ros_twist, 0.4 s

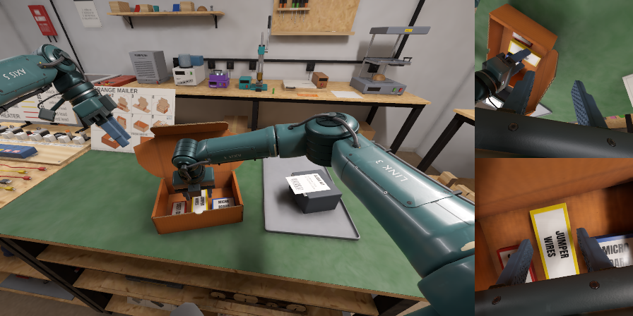R 535 3 39, 29 -2 -96, -7 -100 0, 59. L 622 183 224, -8 -41 -91, 96 20 -17, 50. Base. Camera 115 -21 470, 79 -20 -58, -24 -97 0

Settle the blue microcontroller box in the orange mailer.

right_twist: {linear: {x: -0.025, y: -0.082, z: 0.188}, angular: {x: 0.13, y: 0.05, z: -0.22}}
right_gripper: {position: 0.059}
left_twist: {linear: {x: 0.000, y: 0.000, z: 0.000}, angular: {x: 0.00, y: 0.00, z: 0.00}}
left_gripper: {position: 0.050}
cmd_vel: {linear: {x: 0.000, y: 0.000}, angular: {z: 0.000}}
